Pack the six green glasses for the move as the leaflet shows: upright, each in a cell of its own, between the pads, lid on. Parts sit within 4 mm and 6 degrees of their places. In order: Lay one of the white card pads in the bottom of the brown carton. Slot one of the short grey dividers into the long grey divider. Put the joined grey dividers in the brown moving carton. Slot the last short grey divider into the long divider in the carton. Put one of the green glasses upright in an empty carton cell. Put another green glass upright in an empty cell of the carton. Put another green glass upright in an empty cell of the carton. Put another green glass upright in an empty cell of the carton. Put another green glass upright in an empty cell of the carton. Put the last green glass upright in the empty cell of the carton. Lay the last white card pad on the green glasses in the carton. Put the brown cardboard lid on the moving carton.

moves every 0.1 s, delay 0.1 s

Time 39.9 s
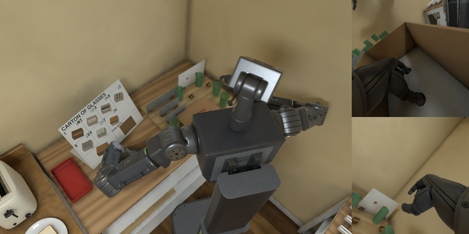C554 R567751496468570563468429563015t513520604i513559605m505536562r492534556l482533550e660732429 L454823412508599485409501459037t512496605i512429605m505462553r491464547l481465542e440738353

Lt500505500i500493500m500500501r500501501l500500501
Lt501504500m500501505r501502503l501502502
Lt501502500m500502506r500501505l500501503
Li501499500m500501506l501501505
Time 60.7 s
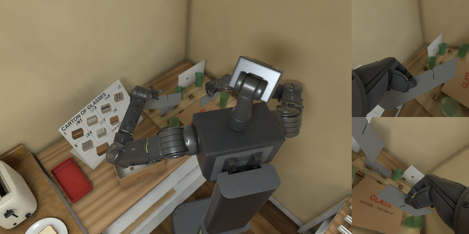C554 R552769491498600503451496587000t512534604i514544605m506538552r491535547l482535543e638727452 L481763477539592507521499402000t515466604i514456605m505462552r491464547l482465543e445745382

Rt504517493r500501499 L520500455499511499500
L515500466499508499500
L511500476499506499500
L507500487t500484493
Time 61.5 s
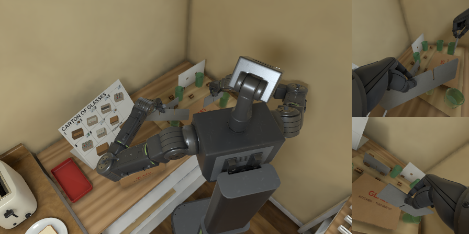C554 R556769491498600502452497588000t512534604i514544605m506538552r491536547l482535542e642726450 L489764459540592500505498400000t514466604i514456605m505462552r491464547l482465543e440740368

hold
B500500503
B500500514
L500499499 B500500528
B499500543
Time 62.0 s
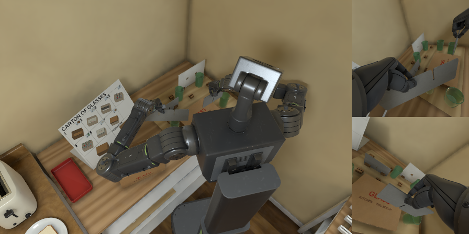C554 R554769491498600502451497587000t512534604i514544605m506538552r491536547l482535542e640726452 L487764457540592501507498400000t514466604i514456605m505462552r491464547l482465543e440740366

B499500555
B499501565
B500501571
Lt500485494i503518492 B499500574
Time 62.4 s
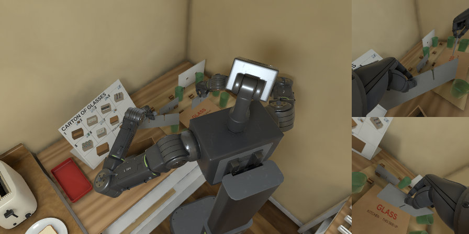C554 R534769489498600502438497578000t512534604i514544605m506538552r491536547l482535542e626726463 L473764445540591507522498402000t514466604i514456605m505462552r491464547l482465543e440740348

B499500574
B499501571
B500501564
B499500554
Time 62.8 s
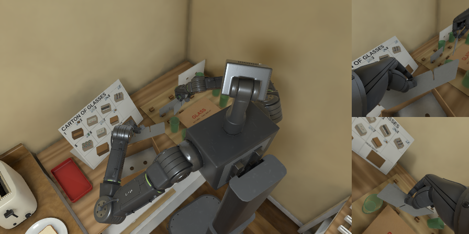C554 R507769480497600502423497563000t513534604i514544605m506538552r491536547l482535542e602726475 L457764425537591515542498409000t514467604i514457605m505462552r491464547l482465543e446740323

B499500542
Rt505517493 B500500528
B500500513
hold
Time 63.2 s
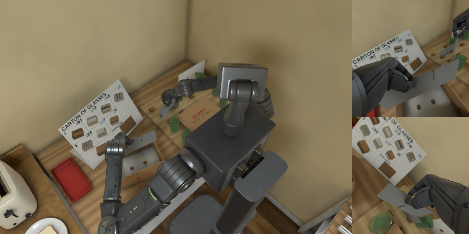C554 R492769472497600501415497553000t513534604i514544605m506538552r491536547l482535542e587726480 L450764411535591520554498416000t514467604i514457605m505462552r491464547l482465543e452740309

hold
hold
hold
hold
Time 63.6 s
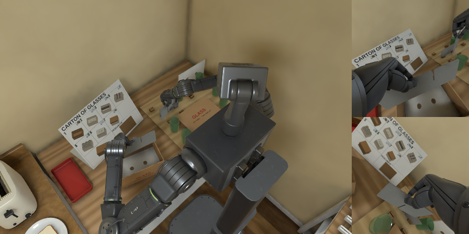C554 R492769472497600501415497552000t513534604i514544605m506538552r491536547l482535542e587726480 L450764411535591520554498416000t514467604i514457605m505462552r491464547l482465543e452740308

L500504496500499500500
L499509494
L499515495
L500519497
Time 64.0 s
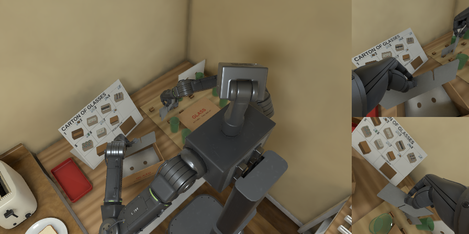C554 R492769472497600501415497552000t513534604i514544605m506538552r491536547l482535542e587726480 L450766410535591521555498416000t514467604i514457605m505462552r491464547l482465543e453740307

L501522498
L501523499
L501520499
L501515499
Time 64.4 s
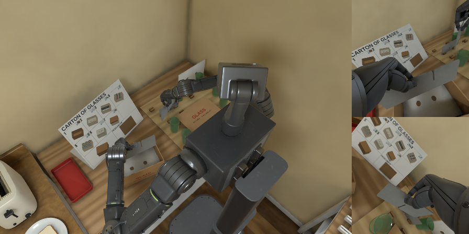C554 R492769472497600501415497552000t513534604i514544605m506538552r491536547l482535542e587726480 L449773410535591521555498416000t514467604i514457605m505462552r491464547l482465543e455742306

L501509499
Lt499484493
hold
hold
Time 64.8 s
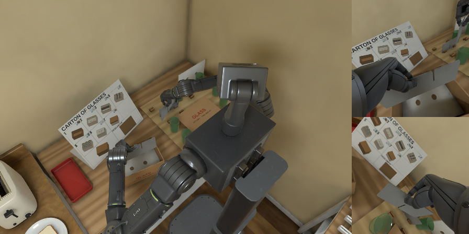C554 R492769472497600501415497552000t513534604i514544605m506538552r491536547l482535542e587726480 L449776409535591521555498416000t513467604i514457605m505462552r491464547l482465543e456743306

hold
L501501499502501501500
L501503499505502501500
L501506498508504502500
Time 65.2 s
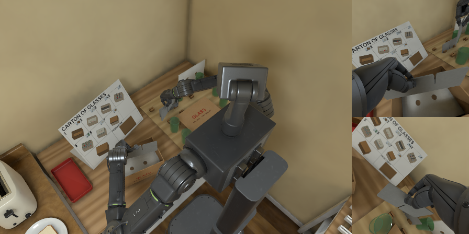C554 R492769472497600501415497552000t513534604i514544605m506538552r491536547l482535542e587726480 L449777409535591521554499416000t512466604i514457605m505462552r491464547l482465543e457743306

L501509497510506502500
L501512497510506502500t502485494i503518491
L501513498508504501500
L501515499
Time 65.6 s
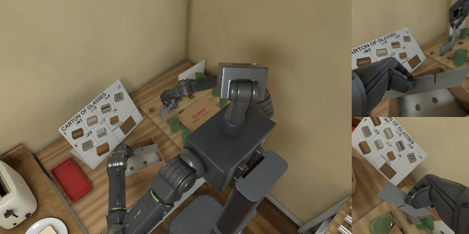C554 R492769472497600501415497552000t513534604i514544605m506538552r491536547l482535542e587726480 L449780409535589529549509413000t512466604i514457605m505462552r491464547l482465543e458742302

L501517499
L501520499
L501523499
L501526499
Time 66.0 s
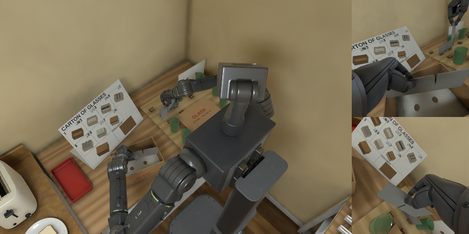C554 R492769472497600501415497552000t513534604i514544605m506538552r491536547l482535542e587726480 L449786409535588531548511413000t512467604i515457605m505462552r491464547l482465543e460743302

L501528500t503484494i502517492
L502529500
L501529500
L501528499
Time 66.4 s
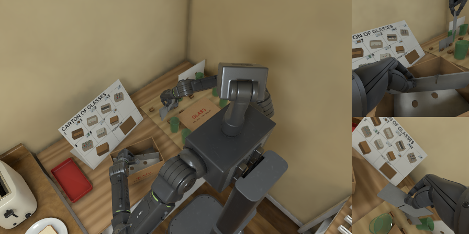C554 R492769472497600501415497552000t513534604i514544605m506538552r491536547l482535542e587726480 L450796409535588531548511413000t512466604i516457605m505462552r491464547l482465543e462746303

L501526499
L501522499t504485493i501517491
L501517499
L501511499
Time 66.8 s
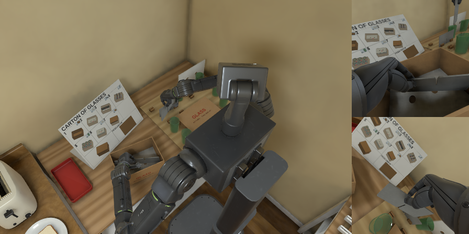C554 R492769472497600501415497552000t513534604i514544605m506538552r491536547l482535542e587726480 L449805409535588531548511413000t512466604i516457605m505462552r491464547l482465543e464749305

L501506500
hold
Lt505484494i502516493
L501500499
